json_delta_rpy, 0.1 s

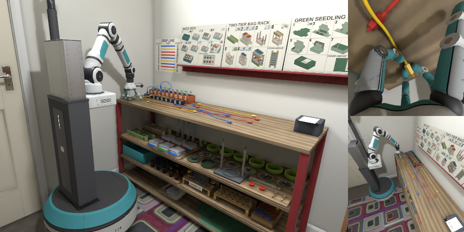R 519 229 788, 0 0 -100, -100 3 0, 24, tips 0 -20 135, 112 -36 130, 12 16 135, -12 15 134, -113 -36 129. Base. Camera -622 -1312 1173, 71 65 -27, 68 -74 2

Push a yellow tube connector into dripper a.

{"arm": {"position": {"x": -0.5, "y": 0.4, "z": 12.4}, "grip": 0.16, "ring": {"ring_x": 1.4, "ring_y": -0.1, "ring_z": -0.7}}}
